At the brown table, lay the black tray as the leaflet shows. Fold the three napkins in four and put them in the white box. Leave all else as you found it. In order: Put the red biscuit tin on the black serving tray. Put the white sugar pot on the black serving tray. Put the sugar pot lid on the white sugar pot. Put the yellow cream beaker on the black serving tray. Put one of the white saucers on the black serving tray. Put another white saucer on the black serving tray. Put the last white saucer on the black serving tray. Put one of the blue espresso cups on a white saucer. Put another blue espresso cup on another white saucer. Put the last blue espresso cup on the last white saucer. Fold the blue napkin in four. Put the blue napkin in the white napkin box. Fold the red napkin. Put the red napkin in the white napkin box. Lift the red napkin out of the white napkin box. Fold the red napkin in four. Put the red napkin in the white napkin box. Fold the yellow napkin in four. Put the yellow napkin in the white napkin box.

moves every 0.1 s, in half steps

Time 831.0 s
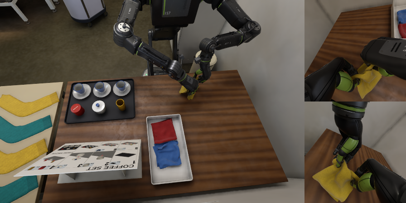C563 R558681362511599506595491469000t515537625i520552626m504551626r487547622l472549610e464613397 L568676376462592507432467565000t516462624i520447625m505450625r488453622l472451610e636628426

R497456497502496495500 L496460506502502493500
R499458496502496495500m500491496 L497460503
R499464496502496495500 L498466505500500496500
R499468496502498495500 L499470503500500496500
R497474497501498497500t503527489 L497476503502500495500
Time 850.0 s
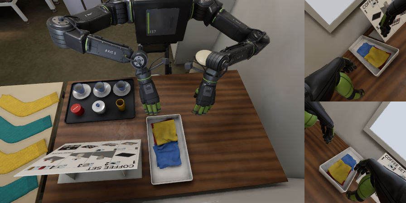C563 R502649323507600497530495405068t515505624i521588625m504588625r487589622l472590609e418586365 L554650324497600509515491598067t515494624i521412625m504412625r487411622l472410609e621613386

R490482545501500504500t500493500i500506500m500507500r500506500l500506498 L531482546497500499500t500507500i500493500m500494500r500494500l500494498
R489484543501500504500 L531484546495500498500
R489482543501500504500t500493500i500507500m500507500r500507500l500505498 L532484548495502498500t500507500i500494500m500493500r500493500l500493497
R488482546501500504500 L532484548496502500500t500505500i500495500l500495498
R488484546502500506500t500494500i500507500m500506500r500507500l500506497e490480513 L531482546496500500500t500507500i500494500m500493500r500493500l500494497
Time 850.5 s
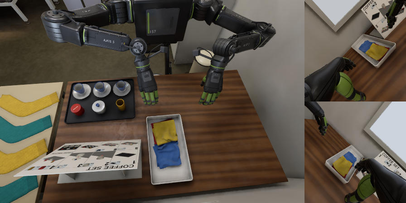C563 R499645335503600498531497405086t515496624i521598625m504597625r487598622l472597606e415583368 L563646336498600504516496599086t515504624i522402625m504403625r487402622l473402606e631612398

R489484543t500495500m500505500e494480513 L529484547497500497500i499495500m500495500e528486545
R489484539503500503500t500495500i500505500m500506500r500505500l500505497 L528486543497500497500t500505499i499496500m500494500r500495500l499495498
R490486534503500503500t500496499i500504499m500505500r500505499l499505497 L524486538497500499500t500504499i500496499m500494500r500495500l499495497
R492488529t500497499m500504500 L519488531497502499500
R492492524501500502500t500497499i500502499r500503500 L516490524t500503499i500498499r500497500l500497499
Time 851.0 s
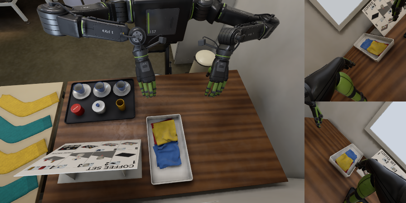C563 R497641344501600500530499405096t515489623i521605624m504605625r487606621l472601604e413579371 L570642346500600501516499599096t515511623i521398625m503394625r487394622l472396602e637609410

R494494517 L510492515l501500500
R497494510501500502500 L506494510l501500500
R498496505 L502498506497500499500l500499500
L499498503
L499498503500500500500
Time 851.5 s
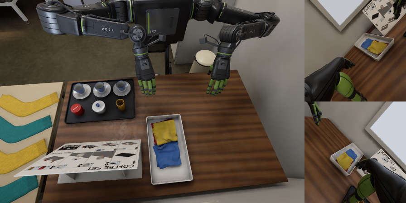C563 R496641346500600500530500405096t515488623i521606624m504606625r487607622l472601604e413578371 L571642348500600500516500599096t515512623i521398626m503394625r487393622l472396602e639609413

hold
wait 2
L496498501
R496498501
hold
hold
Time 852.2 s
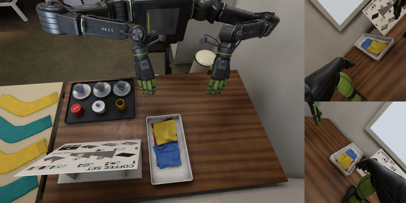C563 R496641345500600500530500405096t515488623i521606624m504606625r487607622l472602604e412578372 L571642348500600500516500599096t515512623i521398625m503394625r487393622l472396602e639609413

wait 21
Rl500502499
hold
hold
hold
hold
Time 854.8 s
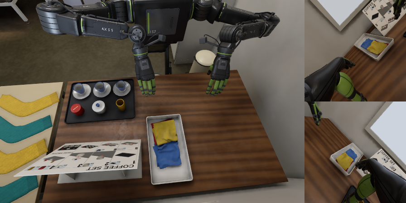C563 R496641345500600500530500405096t515488623i521606624m504606625r487607622l472604602e412578372 L571642348500600500516500599096t515512623i521398625m503394625r487393622l472396602e639609413

hold
hold
hold
hold
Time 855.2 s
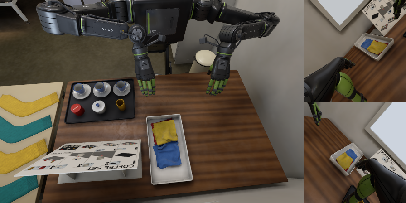C563 R496641345500600500530500405096t515488623i521606624m504606625r487607622l472604602e412578372 L571642348500600500516500599096t515512623i521398625m503394625r487393622l472396602e639609413

hold
hold
hold
hold
hold
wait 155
done
